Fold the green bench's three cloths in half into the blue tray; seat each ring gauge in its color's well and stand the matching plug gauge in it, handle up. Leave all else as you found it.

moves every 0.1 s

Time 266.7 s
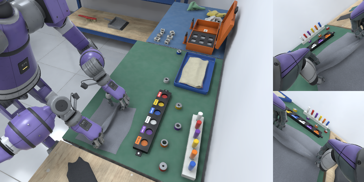C547 R457678347502600500592498461001t516542622i521557624m504558624r487556621e381631301 L475678391502600500408502539040t515479624i521425625m504424625r487426622e431653471

Lt500497500i500502500m500501500
Lt500501500i500502500m500502500
Lt500498500r500502500
Lt500494499i500504499m500503499
Lt500501500i499500500m499500500
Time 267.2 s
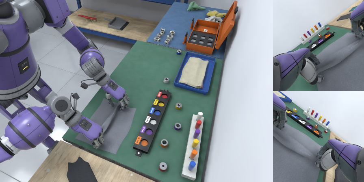C547 R457678347502600500592498461001t516542622i521557624m504558624r487556621e381631301 L475678391502600499408502539034t515477624i521428625m504428625r487429622e431653471

Lt500497500i500502500m500501500
Lt500502501m500502501
Lt500498500i500501500m500501500
Lt500493499i500503500m500502500r500503500
Lt499500500i500499500m500501500
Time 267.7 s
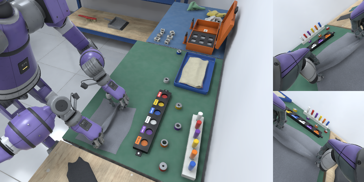C547 R457678347502600500592498461001t516542622i521557624m504558624r487556621e381631301 L475678391502600499408502539025t515471624i521432625m504430625r487431622e431653471

Lt500497500i500501500m500502500r500502500
Lt500503501i500501500m500502500
Lt500498500m500501500r500502500
Lt501493498i500504499m500502499
Lt500501500i500500501m501500500
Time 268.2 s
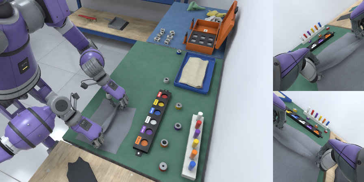C547 R457678347502600500592498461001t516542622i521557624m504558624r487556621e381631301 L475678391502600499408502539020t516468623i521434625m504433625r487434621e431653471

Lt500498500i500501500m500501500
Lt500495499i500502500m500502500
Lt500501500i500501500m499500500
Lt500498500i500503500m500501500r500502500
Lt499503501i500501500m500502500
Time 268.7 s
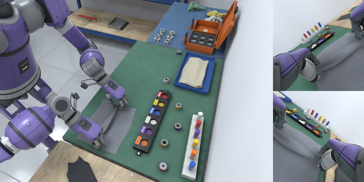C547 R457678347502600500592498461001t516542622i521557624m504558624r487556621e381631301 L475678391502600499408502539019t515468623i521435625m504433625r487434621e431653471

Lt500501500m500501500r500504500
Lt500495499i500503499m500502500r500504500
Lt500501500i500499500m500499500r500502500
Lt500497500i500501500m500501500r500502500
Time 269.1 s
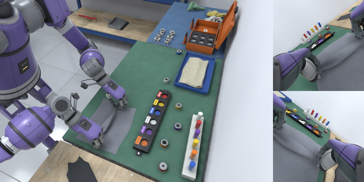C547 R457678347502600500592498461001t516542622i521557624m504558624r487556621e381631301 L475678391502600499408502539015t515466623i521437625m504435625r487439621e431653471

Lt501494498i500503499m500502499
Lt501491498i500505499m500503499
Li500505499r500501500
hold
